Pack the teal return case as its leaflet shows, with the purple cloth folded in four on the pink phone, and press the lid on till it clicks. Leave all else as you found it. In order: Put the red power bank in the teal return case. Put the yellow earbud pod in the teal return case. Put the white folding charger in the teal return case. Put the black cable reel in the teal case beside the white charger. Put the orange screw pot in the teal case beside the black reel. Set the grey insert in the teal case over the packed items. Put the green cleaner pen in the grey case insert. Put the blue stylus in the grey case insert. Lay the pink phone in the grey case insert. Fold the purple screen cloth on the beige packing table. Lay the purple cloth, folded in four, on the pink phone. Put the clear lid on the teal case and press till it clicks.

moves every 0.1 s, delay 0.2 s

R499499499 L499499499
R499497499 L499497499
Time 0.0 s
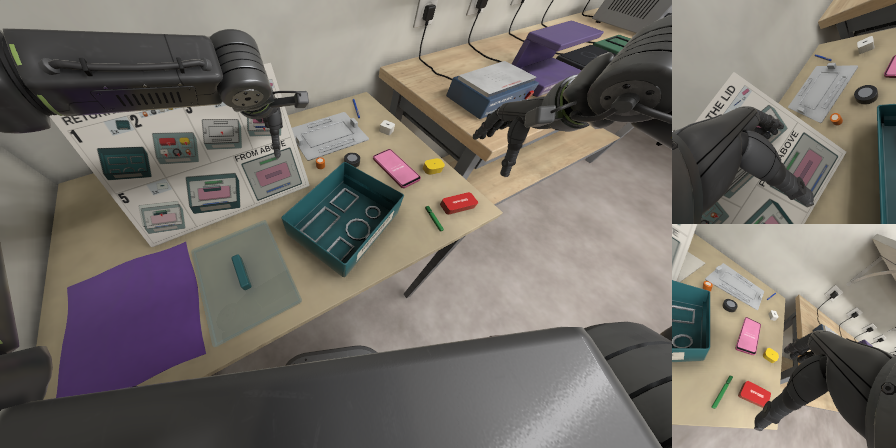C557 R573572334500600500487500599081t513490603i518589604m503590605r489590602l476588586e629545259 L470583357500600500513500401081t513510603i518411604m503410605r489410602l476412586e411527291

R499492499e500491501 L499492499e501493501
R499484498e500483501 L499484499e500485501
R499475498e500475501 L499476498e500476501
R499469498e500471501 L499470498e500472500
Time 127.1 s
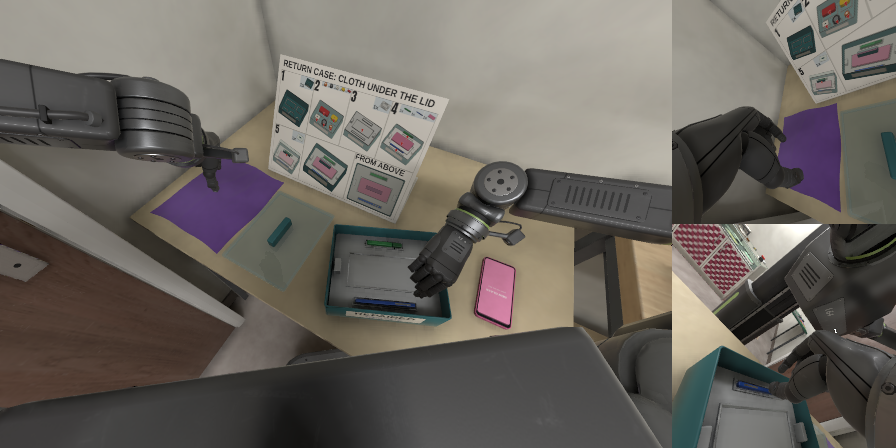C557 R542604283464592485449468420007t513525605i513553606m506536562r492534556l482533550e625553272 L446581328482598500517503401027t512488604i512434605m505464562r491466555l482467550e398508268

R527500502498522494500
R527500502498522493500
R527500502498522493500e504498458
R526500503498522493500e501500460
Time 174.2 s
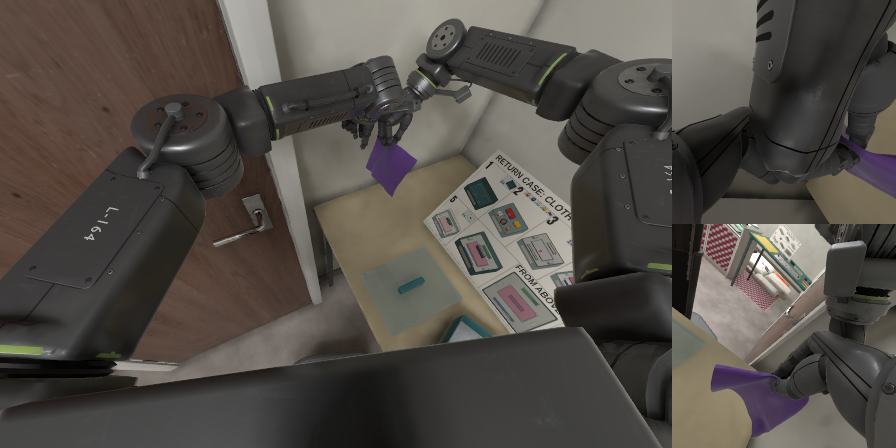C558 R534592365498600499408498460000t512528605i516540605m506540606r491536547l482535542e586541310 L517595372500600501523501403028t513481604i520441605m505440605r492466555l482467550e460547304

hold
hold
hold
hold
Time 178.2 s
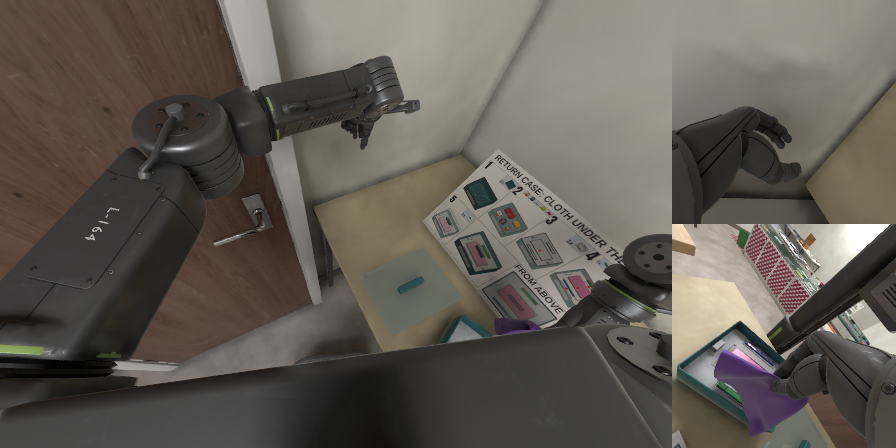C557 R600617260499600499433499425000t512528605i516540605m506540606r491536547l482535542e625526226 L517595373500600501523501403028t513481604i520441605m505440605r492466555l482467550e460547305

hold
hold
hold
hold
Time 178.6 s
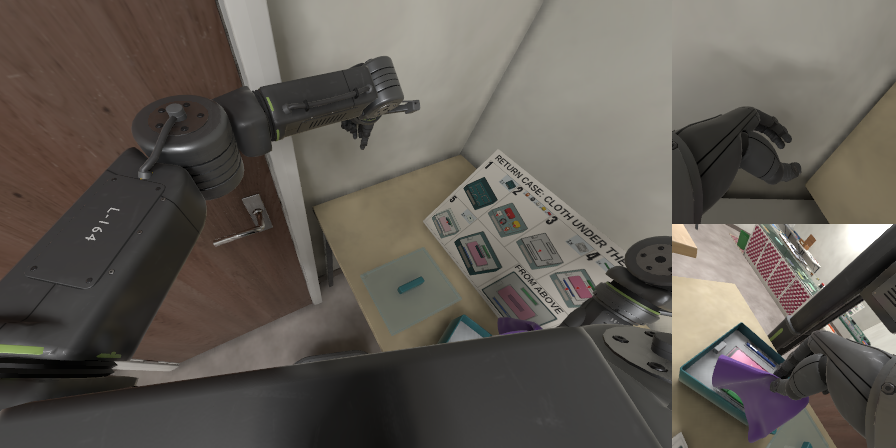C557 R600617259499600499433498425000t512528605i516540605m506540606r491536547l482535542e625524226 L517596373500600501523501403028t513481604i520441605m505440605r492466555l482467550e460547304

hold
hold
hold
hold
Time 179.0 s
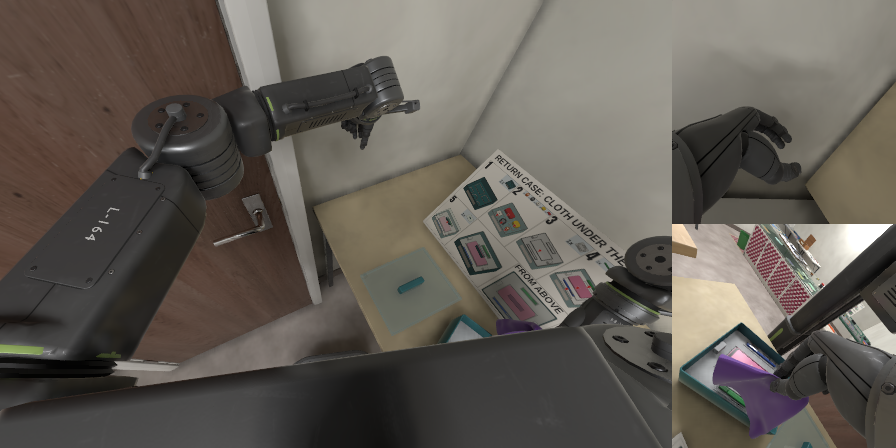C557 R600617259499600499433498425000t512528605i516540605m506540606r491536547l482535542e625524226 L517596373500600501523501403028t513481604i520441605m505440605r492466555l482467550e460547304

hold
hold
hold
hold
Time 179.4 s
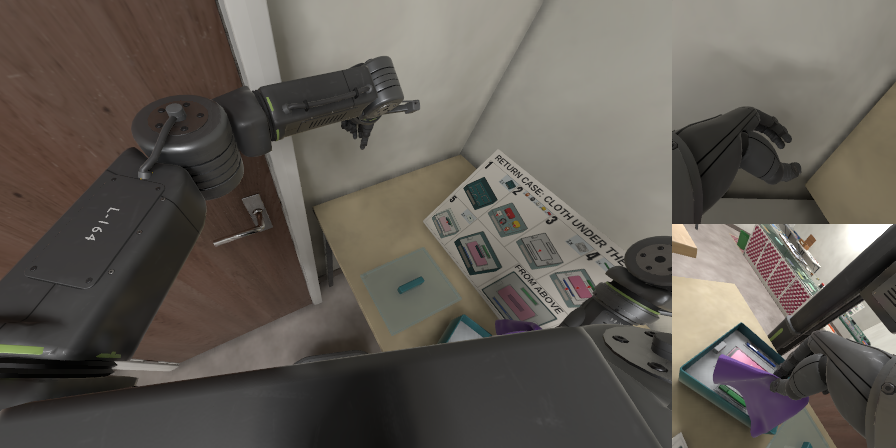C557 R600617259499600499433498425000t512528605i516540605m506540606r491536547l482535542e625524226 L517596373500600501523501403028t513481604i520441605m505440605r492466555l482467550e460547304

hold
hold
hold
hold
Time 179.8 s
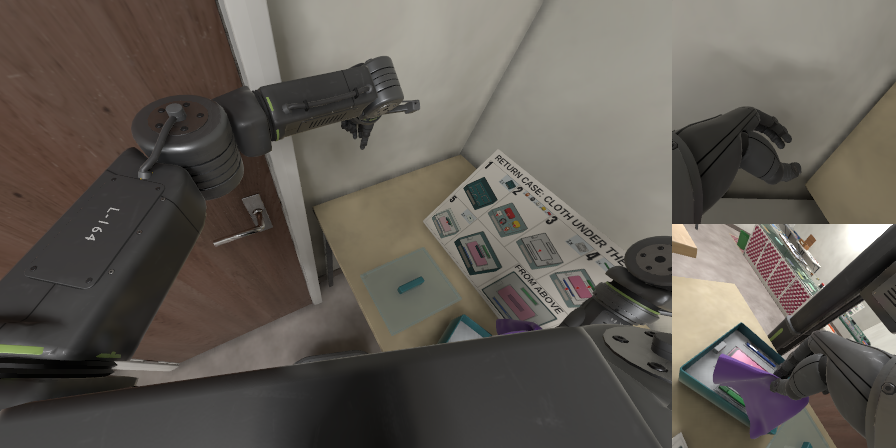C557 R600617259499600499433498425000t512528605i516540605m506540606r491536547l482535542e625524226 L517596373500600501523501403028t513481604i520441605m505440605r492466555l482467550e460547304

R499512499e503502514
R499525499e506507523
R499533498
R497533496
R492529490
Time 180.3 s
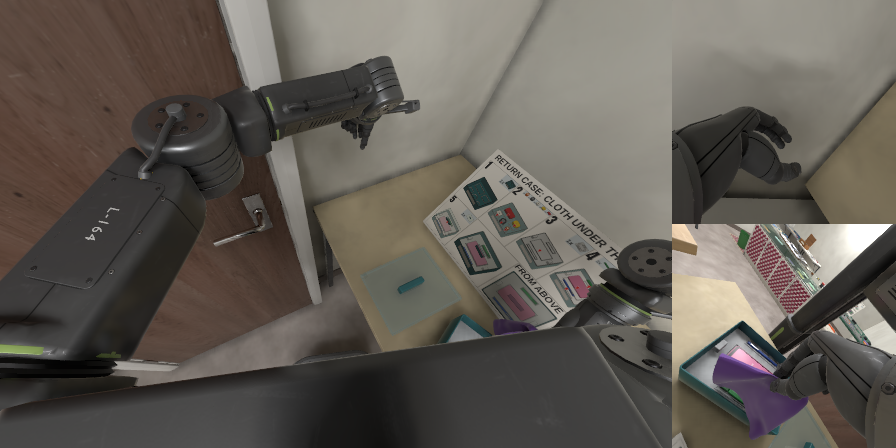C557 R600621259499600499433498425000t512528605i516540605m506540606r491536547l482535542e626525230 L517595373500600501523501403028t513481604i520441605m505440605r492466555l482467550e460547305

R486524483
R482521479
R481521479
R482523481
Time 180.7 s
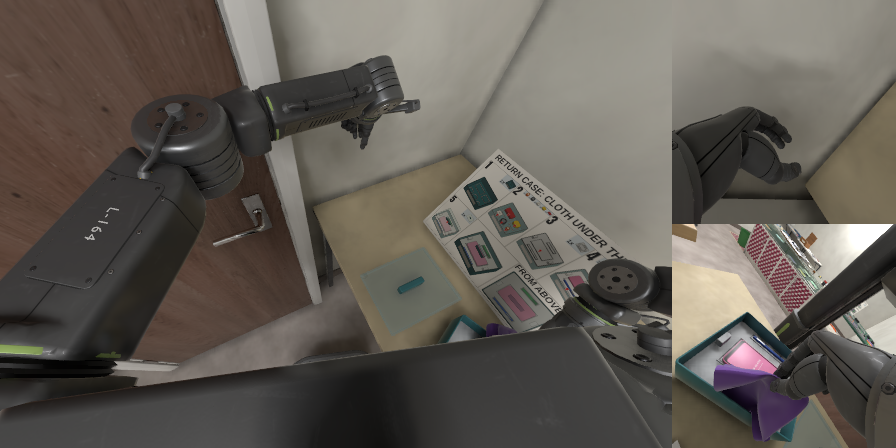C557 R598632256499600499433498425000t512528605i516540605m506540606r491536547l482535542e628530236 L517595373500600501523501403028t513481604i520441605m505440605r492466555l482467550e460547304

R485525483
R486526484
R487525485
R486521484
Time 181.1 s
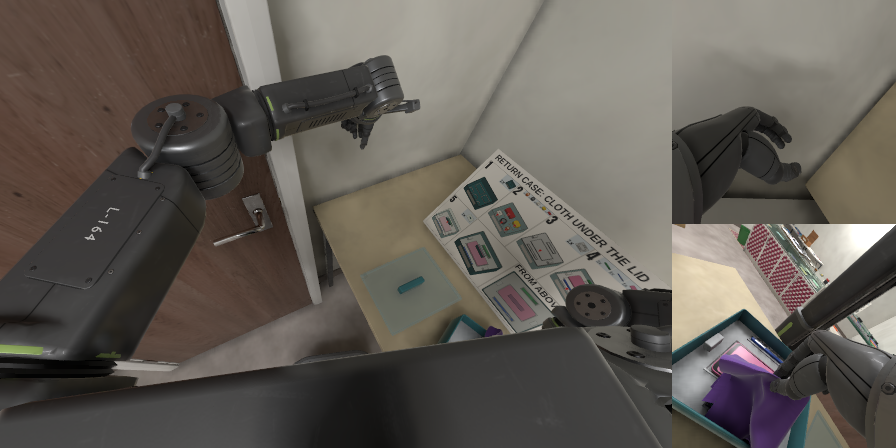C557 R592641250499600499433499425000t512528605i516540605m506540606r491536547l482535542e629535240 L517595373500600501523501403028t513481604i520441605m505440605r492466555l482467550e460547304

R485518484
R485516483
R485515483
R486514484
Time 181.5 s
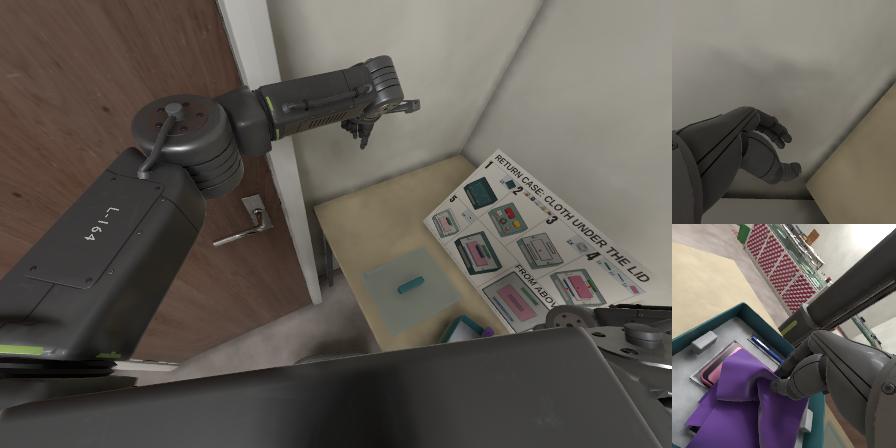C557 R588649245499600499433499425000t512528605i516540605m506540606r491536547l482535542e630541245 L517595373500600501523501403028t513481604i520441605m505440605r492466555l482467550e460547304

R486513485
R488511487
R489509488
R493505492
